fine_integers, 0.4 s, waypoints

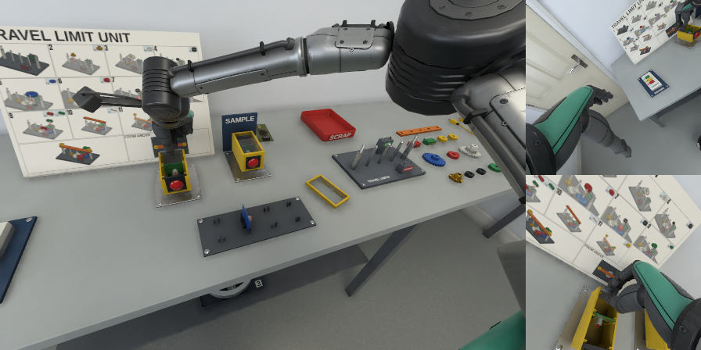R 653 -10 70, 7 3 -100, 99 -8 7, 1, tips 16 37 124, 24 52 126, 7 54 125, -10 43 56, -22 42 51. L 287 443 316, 0 0 -100, -100 0 0, 96, tips 15 12 123, 21 -106 124, 4 -106 125, -13 -107 122, -28 -104 102. Base. Head -21 28. Camera 196 -33 391, 67 -32 -67, -35 -93 9
65285,-1031,7044,22847,21103,1104,52,1569,3747,12419,2385,5223,12596,698,5375,12490,-1005,4309,5612,-2207,4174,5066,28661,44325,31612,-22206,22218,22,9600,1504,1201,12308,2112,-10567,12423,402,-10621,12530,-1256,-10690,12154,-2815,-10437,10222,0,0,0,-3698,4965

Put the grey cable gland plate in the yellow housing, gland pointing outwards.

65295,-1026,6420,22839,21105,1111,0,1800,4798,12068,2224,4608,12290,624,4816,12217,-1026,4259,5595,-2160,4181,5095,28656,44324,31628,-22204,22215,17,9600,1504,1201,12308,2112,-10567,12423,402,-10621,12529,-1256,-10690,12154,-2815,-10437,10222,-2,6,3,-3679,4964
